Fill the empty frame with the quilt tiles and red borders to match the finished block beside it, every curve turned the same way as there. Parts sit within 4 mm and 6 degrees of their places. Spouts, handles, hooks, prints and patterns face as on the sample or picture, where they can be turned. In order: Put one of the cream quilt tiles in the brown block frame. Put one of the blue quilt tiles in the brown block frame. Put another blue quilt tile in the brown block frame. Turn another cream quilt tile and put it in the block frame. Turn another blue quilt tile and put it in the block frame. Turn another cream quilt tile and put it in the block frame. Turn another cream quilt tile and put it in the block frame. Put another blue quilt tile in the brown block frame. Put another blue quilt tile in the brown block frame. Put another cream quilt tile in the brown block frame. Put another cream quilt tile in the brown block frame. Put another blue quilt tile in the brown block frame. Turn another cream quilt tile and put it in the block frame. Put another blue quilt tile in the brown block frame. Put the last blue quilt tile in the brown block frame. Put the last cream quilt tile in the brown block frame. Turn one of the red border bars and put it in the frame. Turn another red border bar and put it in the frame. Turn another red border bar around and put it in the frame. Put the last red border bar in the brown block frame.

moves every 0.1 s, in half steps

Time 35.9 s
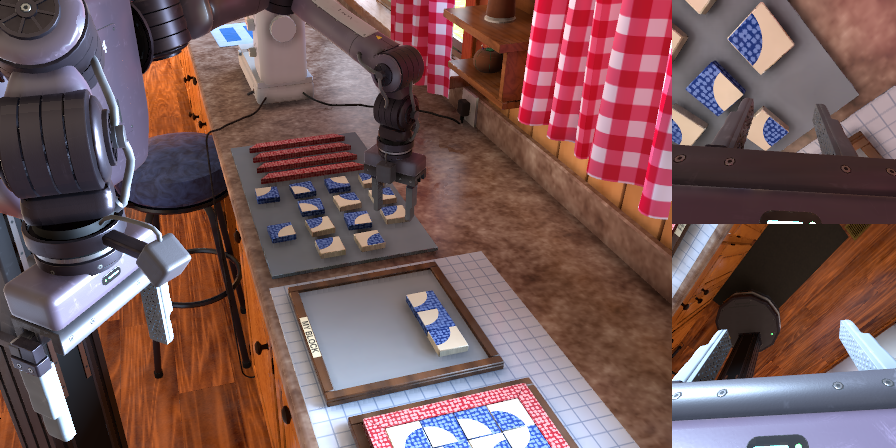C532 R452607358500600500456500410110e377525374 L523679548500600499582500443060e470577587

L481500591500536500500
L483498592501536498500
L483498590501538498500
L483498590500538500500
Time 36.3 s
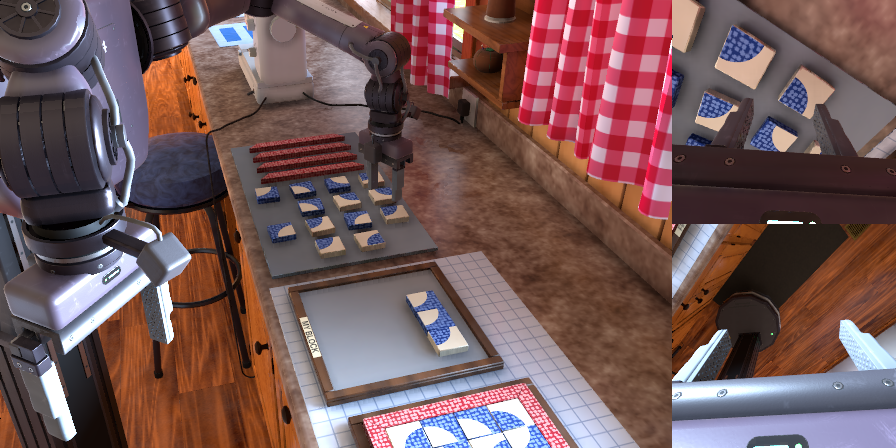C532 R452607358500600500456500410110e378525374 L520680569500600499563499422060e458581595

L483498590502538501500
L483500590501538498500
L481506588501538498500
L482510584500534500500
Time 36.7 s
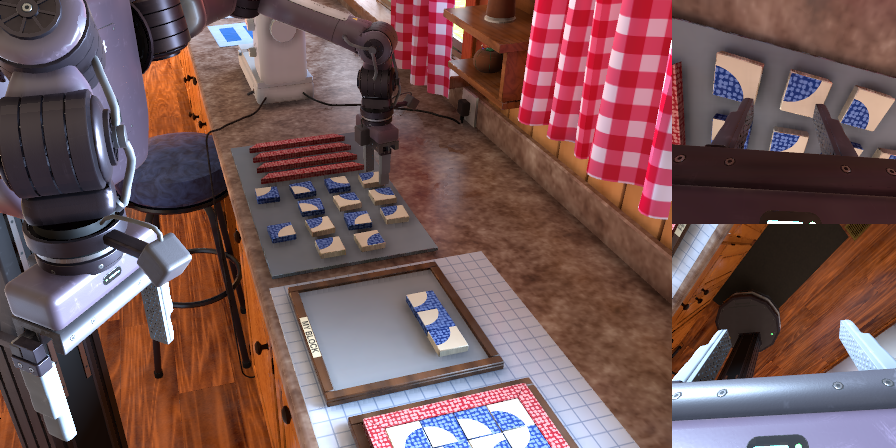C532 R452607358500600500456500410110e378525374 L517681589500600500539499408060e449582598

L486514574500530500500
L488516558501524498500
L492514538503518500500
L495506519
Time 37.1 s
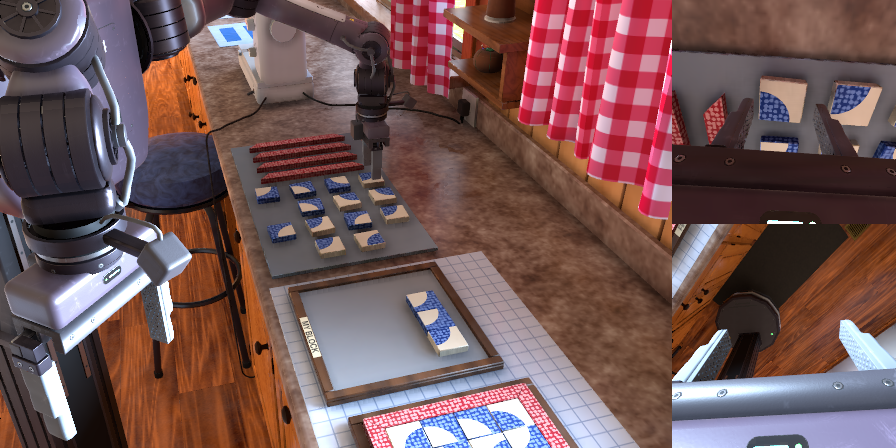C532 R452607358500600500456500410110e378525374 L515684600500600500523500403060e448582599

L496500505500504500500
hold
hold
L497498500
hold
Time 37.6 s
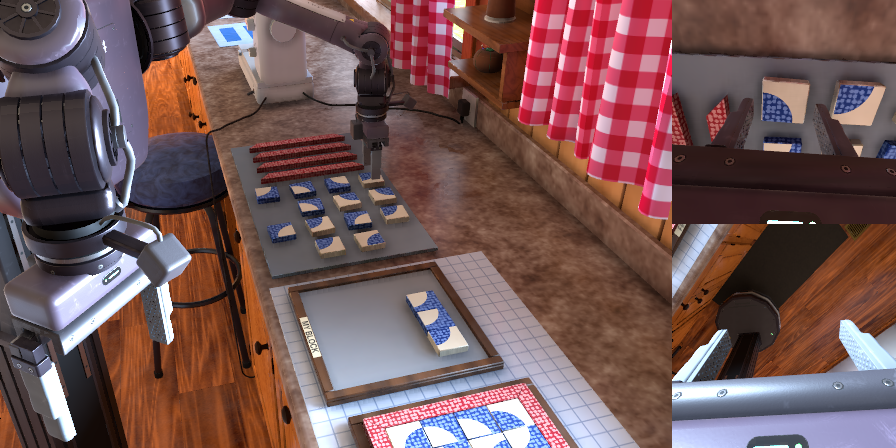C532 R452607358500600500456500410110e378525374 L515684601500600500522500402060e448582599

L497506497
L497518497
L496524499
L497522500
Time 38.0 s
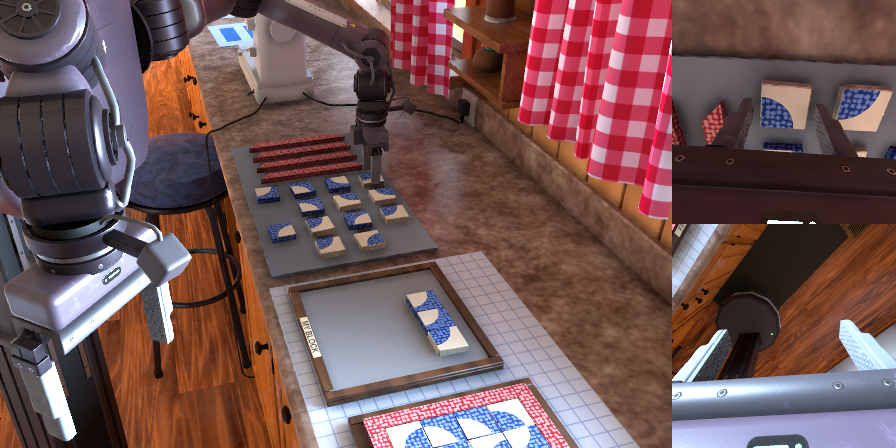C532 R452607358500600500456500410110e378525374 L515688601500600500522500402060e450582598

L497514500
L496504499
hold
hold
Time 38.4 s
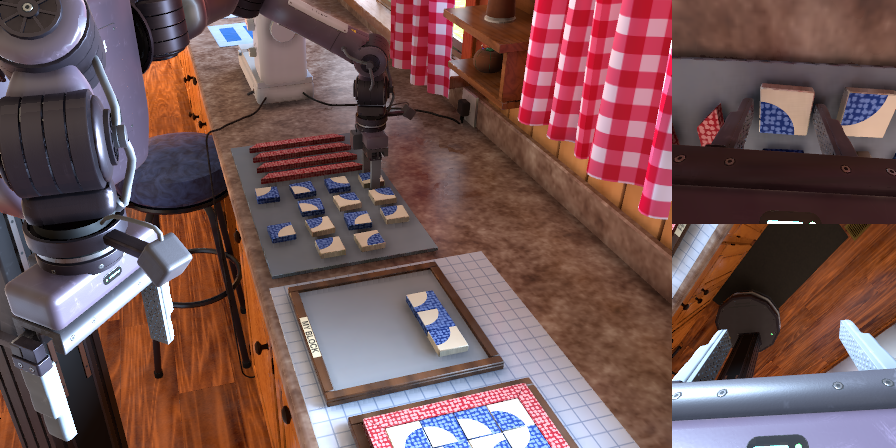C532 R452607358500600500456500410110e378525374 L514690601500600500522500402060e451581598

hold
L498498499
L498498499500500500484
hold
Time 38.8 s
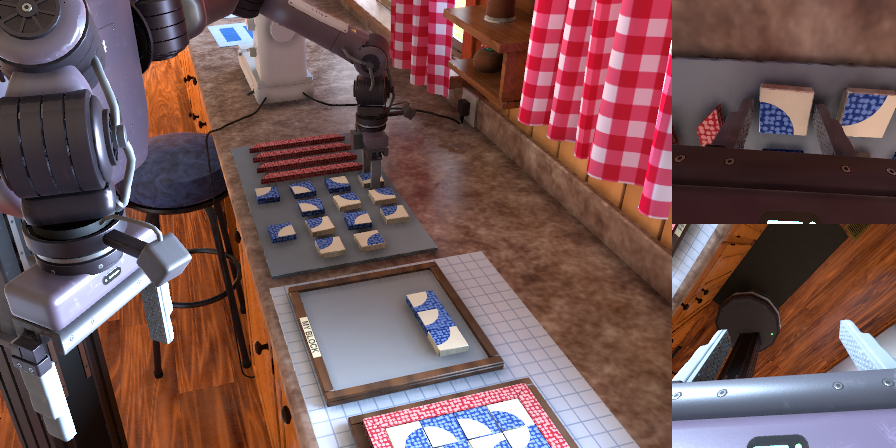C532 R452607358500600500456500410110e378525374 L515690600500600500522500402060e451581598

hold
hold
hold
hold
hold
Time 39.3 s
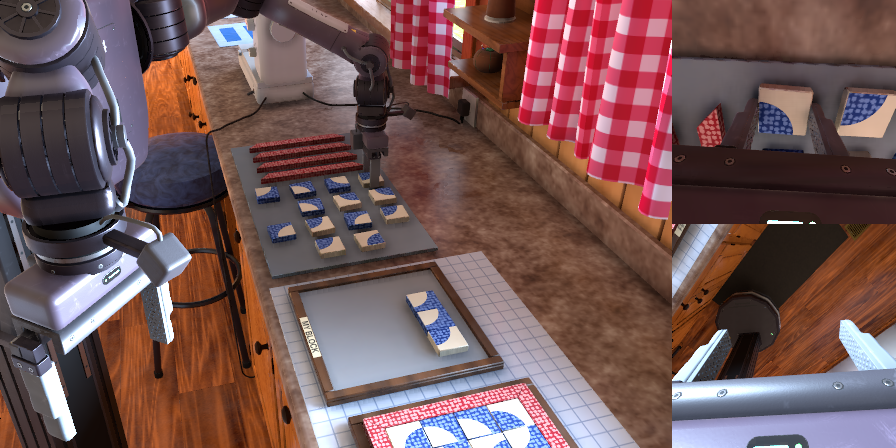C532 R452607358500600500456500410110e378525374 L515690601500600500522500402049e451581598

L497498500501498498494
L497492497
L497480497500500500500
L498468490500498500500
